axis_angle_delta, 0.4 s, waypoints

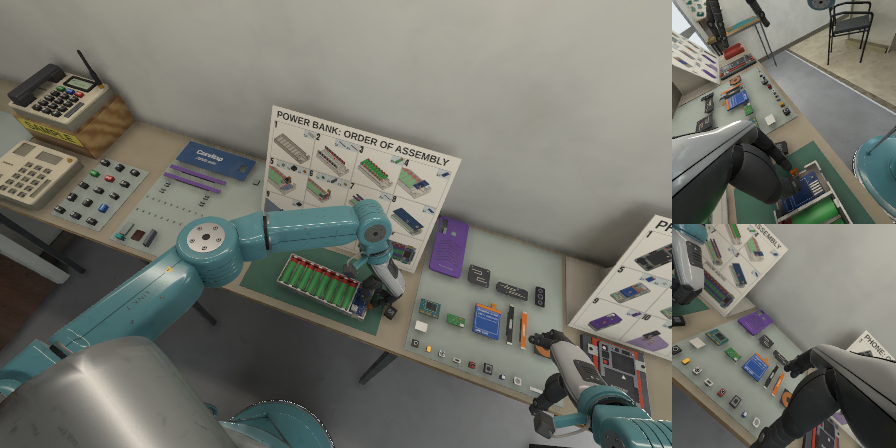R 400 -430 1006, 0 0 -100, 100 0 0, 96, tips 15 -12 123, 21 106 124, 4 106 125. L 464 -123 897, -27 27 -92, -1 96 28, 5, tips 15 -33 125, 16 -61 126, 6 -44 74. Base. Camera 202 -95 1620, 50 13 -86, 33 -94 5

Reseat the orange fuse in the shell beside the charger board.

right position: 0.0 0.1 0.0; rotation: -0.98 0.20 -0.06 0.1; thumb: 0.0 0.0 0.0
left position: -0.1 0.6 -0.1; rotation: -0.70 -0.65 -0.31 14.7; gripper: 0.5; thumb: -0.1 0.0 0.0; index: 0.0 0.0 0.0; middle: 0.0 0.0 0.0
base: 0.0 0.0 0.0
